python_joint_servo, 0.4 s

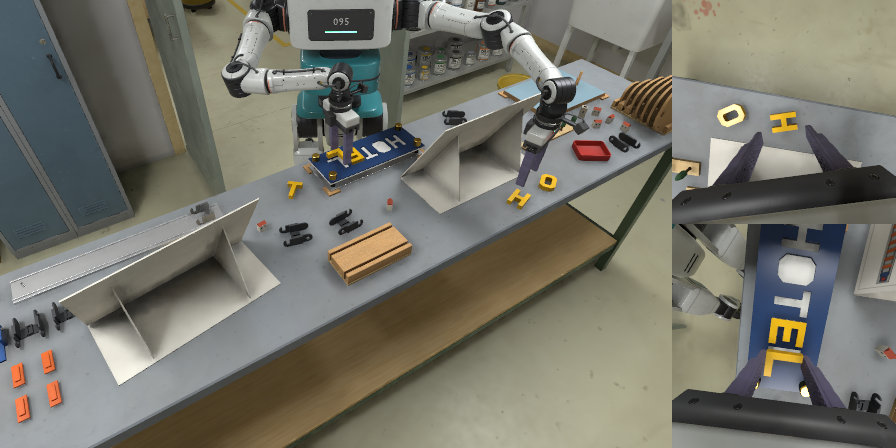R joints 77 14 -79 95 79 -99 139, 423 -9 70, -1 0 -100, 86 50 0, 63. L joints 103 42 -125 35 -62 83 -143, 576 516 104, 0 0 -100, 75 -66 0, 78. Torso joints 386. Base. Camera 1578 -45 940, -70 1 -71, 2 100 -1
right.servo_j([1.351, 0.246, -1.382, 1.662, 1.375, -1.720, 2.426])
right.gripper.move(0.063)
left.servo_j([1.790, 0.740, -2.189, 0.615, -1.089, 1.442, -2.501])
left.gripper.move(0.078)
torso.move(0.386)
base.move(0.000, 0.000, 0.000)

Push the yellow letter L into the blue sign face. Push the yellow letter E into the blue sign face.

right.servo_j([1.334, 0.248, -1.393, 1.663, 1.358, -1.707, 2.426])
right.gripper.move(0.051)
left.servo_j([1.791, 0.742, -2.188, 0.618, -1.091, 1.442, -2.500])
